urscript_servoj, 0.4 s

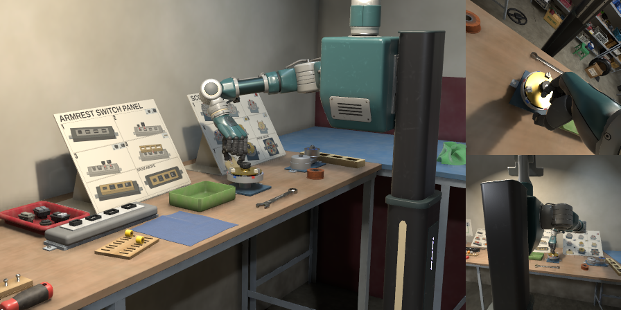R joints 77 28 -88 73 104 -102 -126, 520 -103 91, 11 -3 -99, -99 12 -11, 23, tips 15 19 124, 15 70 125, 7 44 74, -10 40 66, -21 39 59. Torso joints 728. Base. Camera -604 1492 515, 57 -80 -21, -82 -58 0
servoj([1.3515, 0.4840, -1.5392, 1.2668, 1.8186, -1.7863, -2.2078])
rq_move(193)
set_thumb([0.015, 0.019, 0.124])
set_index([0.015, 0.070, 0.125])
set_middle([0.007, 0.044, 0.074])
set_ring([-0.010, 0.040, 0.066])
set_little([-0.021, 0.039, 0.059])
set_torso([0.728])
set_base([0.000, 0.000, 0.0000])

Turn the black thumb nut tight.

servoj([1.3563, 0.5314, -1.5683, 1.4097, 1.7950, -1.7977, -2.2563])
rq_move(188)
set_index([0.016, 0.075, 0.126])
set_middle([0.006, 0.044, 0.074])
set_torso([0.727])
set_base([0.000, 0.000, -0.0018])
